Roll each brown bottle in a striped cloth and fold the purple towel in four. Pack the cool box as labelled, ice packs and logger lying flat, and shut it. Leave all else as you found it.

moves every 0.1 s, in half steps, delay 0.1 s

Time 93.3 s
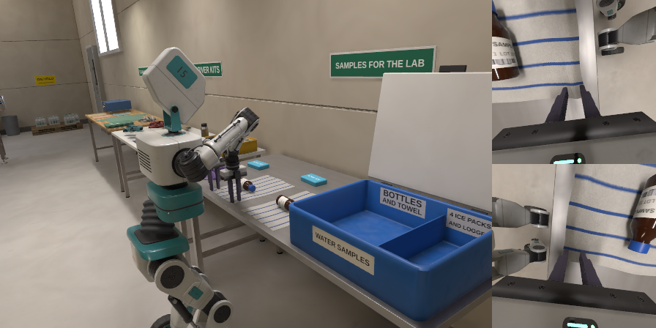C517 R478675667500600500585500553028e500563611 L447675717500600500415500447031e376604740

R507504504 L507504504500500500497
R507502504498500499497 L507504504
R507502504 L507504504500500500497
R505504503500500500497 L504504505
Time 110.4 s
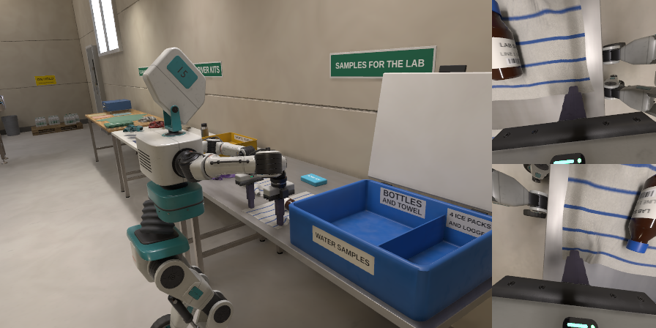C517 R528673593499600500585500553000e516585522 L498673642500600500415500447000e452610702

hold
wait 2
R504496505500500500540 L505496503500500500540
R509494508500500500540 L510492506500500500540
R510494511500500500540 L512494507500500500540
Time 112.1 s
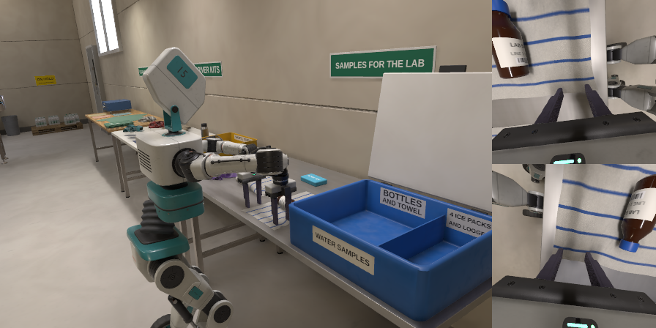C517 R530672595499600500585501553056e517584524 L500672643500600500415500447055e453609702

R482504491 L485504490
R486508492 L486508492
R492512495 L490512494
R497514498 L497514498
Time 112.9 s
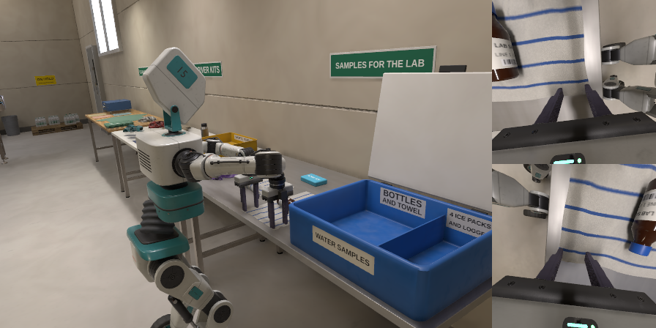C517 R526675593500600500585500553056e516585522 L497675641500600500415500447055e452611702

L500504500
hold
R500504500500500500500
hold
R500504500500500500497 L500504500500500500497
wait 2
R500504500500500500497 L500504500500500500497
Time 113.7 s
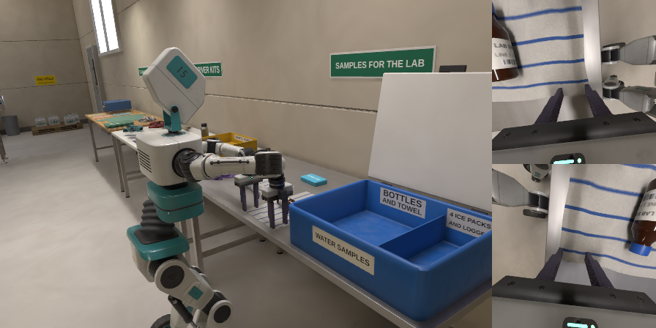C517 R526675593500600500585500553053e516585522 L497675641500600500415500447053e452611702

hold
R500504500500500500497 L500504500500500500497
hold
R500504500500500500497 L499504502500500500497
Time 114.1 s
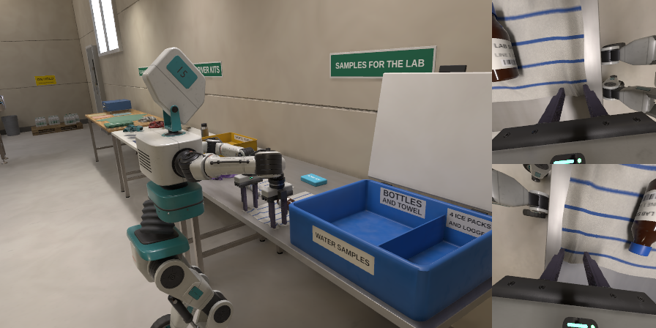C517 R526675593500600500585500553047e516585522 L497675641500600500415500447047e452611702

hold
R500504500500500500497 L500504500500500500497
hold
R500504500500500500497 L500504500500500500497
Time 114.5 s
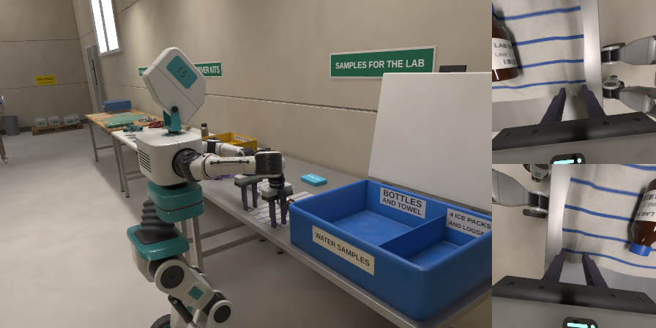C517 R526675593500600500585500553042e516585522 L496675641500600500415500447042e452611702

hold
R501504498500500500497 L500504500500500500497
hold
R500504500500500500497 L499504502502500501497
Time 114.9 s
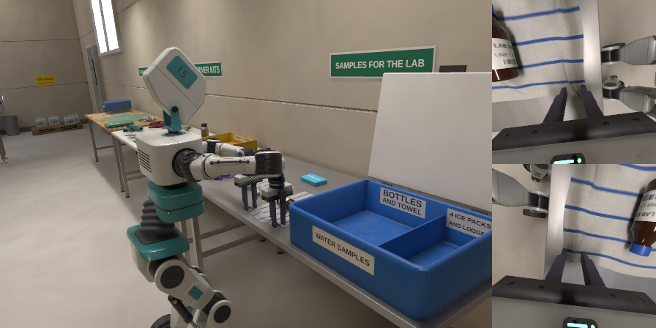C517 R526675593500600500585500553036e516585522 L497675641501600500415500447036e452611702

hold
R500504500500500500497 L500504500500500500497
hold
R501504498500502500497 L500504500500500500497
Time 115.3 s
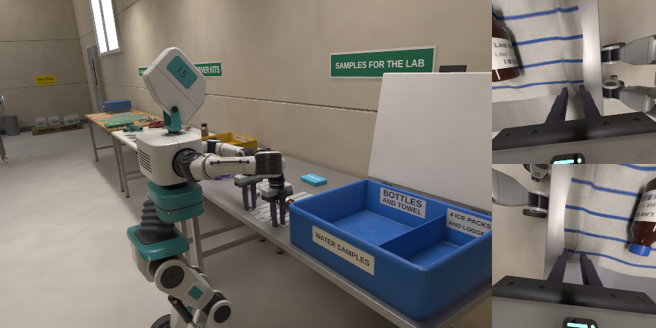C517 R526675593500600500585500553031e516585522 L496675641500600500415500447030e452611702

hold
R500504500500500500497 L499504502500500500497
hold
R500504500500500500497 L500504500499500502497
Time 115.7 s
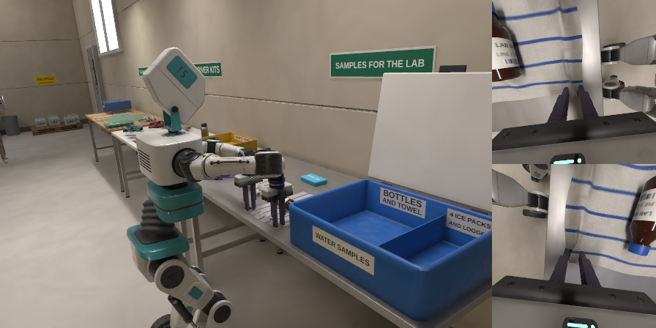C517 R526675593500600500585500553025e516585522 L496675641501600500415500447025e452611702

hold
R501504498500500500497 L500504500502500501497
hold
R501504498499500502497 L499504502500500500497
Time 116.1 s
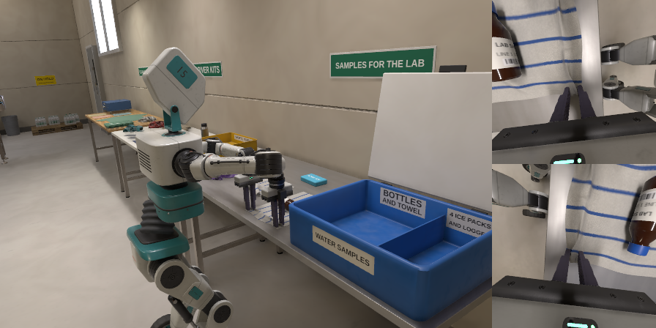C517 R526675593501600500585500553020e516585522 L497675641500600500415500447020e452611702

hold
R500504500500500500497 L500504500500500500497
L500504500
R498504499500500500497 L500504500500500500497
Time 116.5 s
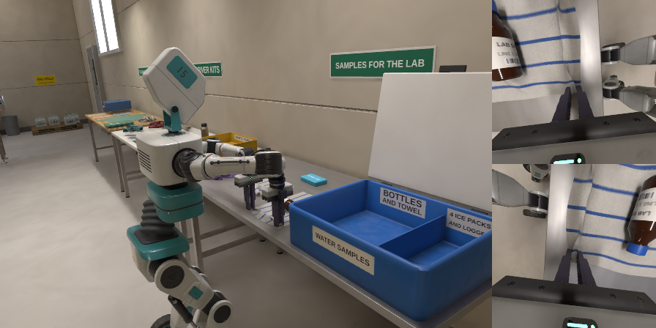C517 R526675593500600500585500553015e516585522 L497675641500600500415500447015e452611702

hold
R499506497500500500497 L499504502500500500497
hold
R501504498499500502497 L500504500501500503497
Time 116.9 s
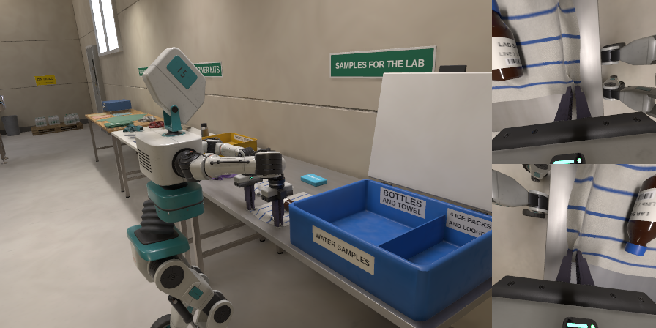C517 R526675593501600500585500553011e516585522 L497675641501600500415500447009e452611702

hold
R499506497500500500497 L500504500500500500497
hold
hold
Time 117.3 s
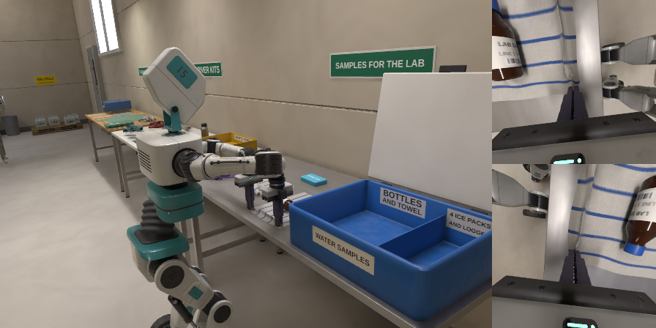C517 R526675593500600500585500553003e516585522 L497675641500600500415500447003e452611702

L499504502500500500507
hold
R498504499499500502507
hold
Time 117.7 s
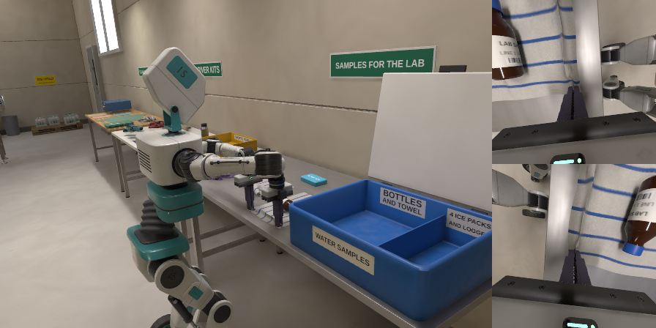C517 R526675593501600500585499553003e516586522 L496675641501600500415500447003e452611702

hold
hold
R501506498
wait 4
R503496499500500500492 L502496501502500501492
R504486500 L505484503
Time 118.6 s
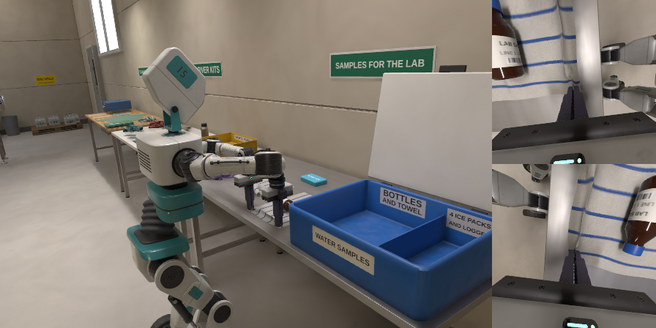C517 R526675593500600500585500553004e516585522 L496675641501600500415500447003e452611702

R505472503 L507470504
R507462504e499484502 L508462505
R510460506e499480502 L510458504
R510460506501500498500e498482503 L511460505
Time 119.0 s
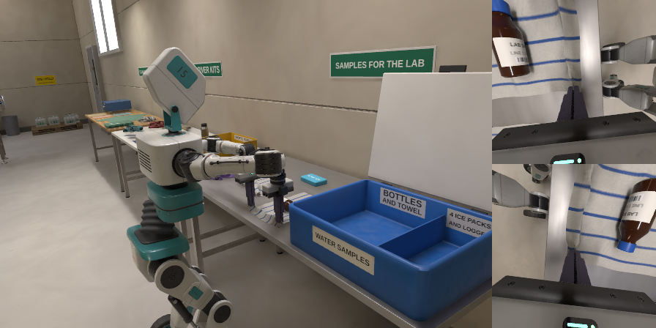C517 R527669594500600500585500553003e515584521 L498669642500600500415500447003e453607702

R512462507 L514460508501500498500
R515462510 L515460510
R519466512 L519464512501500498500
R522468514499500497500 L523468512
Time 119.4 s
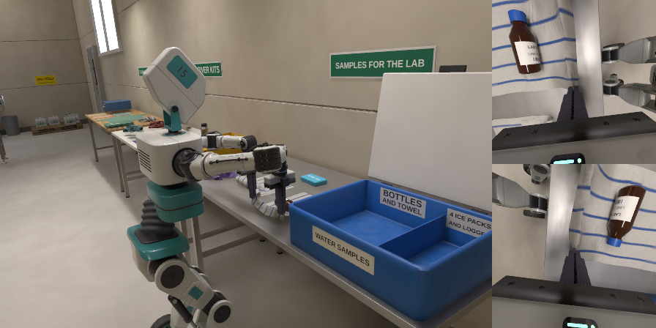C517 R530661595501600501585499553003e515580522 L501660644501600501415501447003e453602702

R524470515 L525470513501500498500
R527472514501500498500 L525472516
R530474516 L529474518502500497500
R531478519501500498500 L533476518
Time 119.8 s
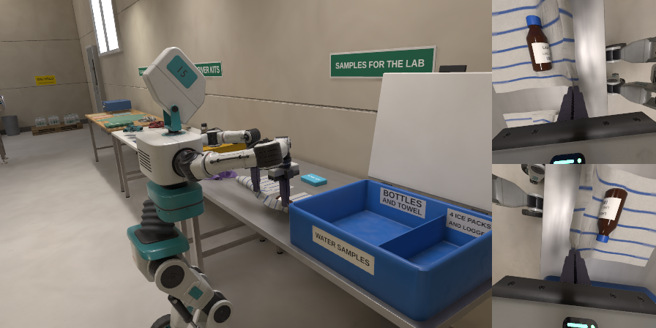C517 R535654598502600501585498553003e516578525 L506654647502600501415502447003e454598700

R532482520502500497500 L535482519
R535486519 L535486519501500498500
R537492520 L537492520502498497500
R537498520501500498500 L537498523
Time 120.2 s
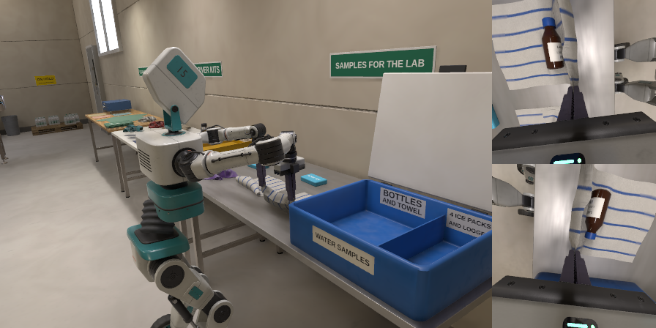C517 R543650602503600502585496553003e518576530 L513649651503600502415503447003e456595698

R537504520502500497500 L537504523502500497500
R537508520e507494526 L537508520
R534514521500500496500 L535514519
R532520520 L533520518502500497500
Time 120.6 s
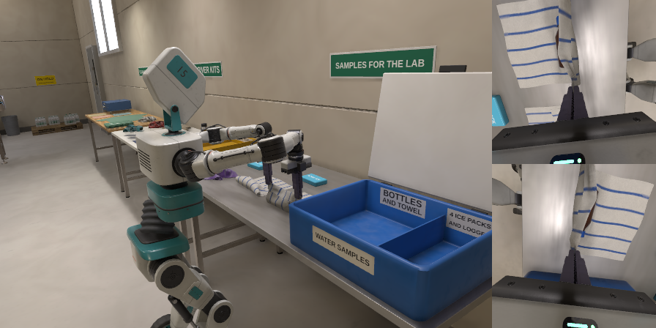C517 R551650607504600503585495553003e520576536 L521650655504600503415505447003e457594695

R528526515502500497500 L529526518
R525530513505500496500 L525530516502500497500
R521534511 L521534511500500496500
R519536512502500497500 L518538509501500494500
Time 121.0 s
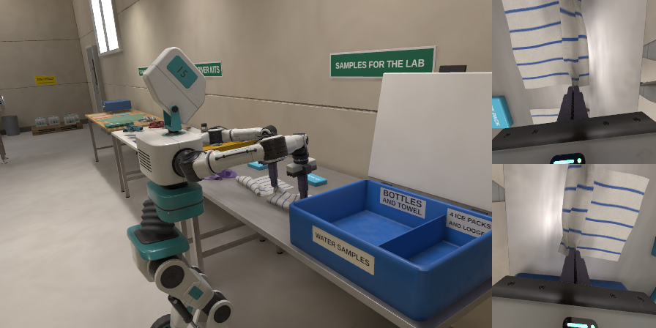C517 R557656611506600504584492553003e522577540 L528655659506600504416507447003e458595692

R517536511503500495500 L515540510503500495500
R515536510503500495500 L515538510503500495500
R514530508503502495500 L514530508503500495500
R510522506503500495500 L510522506503500495500
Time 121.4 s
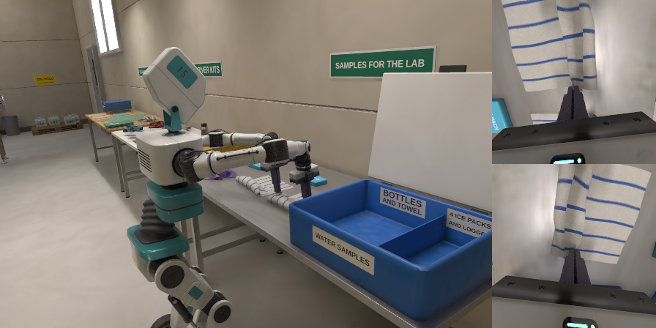C517 R561664613509599506584489553003e523581542 L532663661510599506416511447003e458599692

R505514503502500497500 L505514503
R503508499 L502508501
R502504501501500498500 L502504501
hold
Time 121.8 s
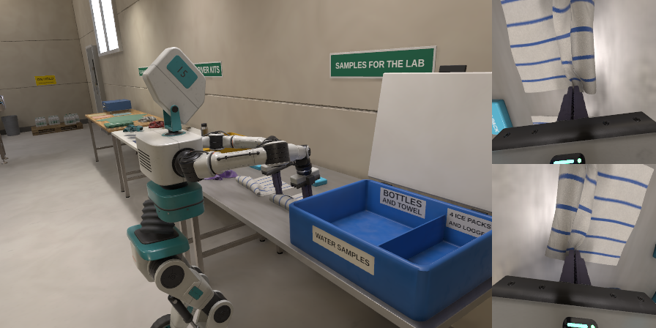C517 R562667614511599507584487552003e524582543 L533667662512599507416514447003e458601692

hold
hold
hold
hold
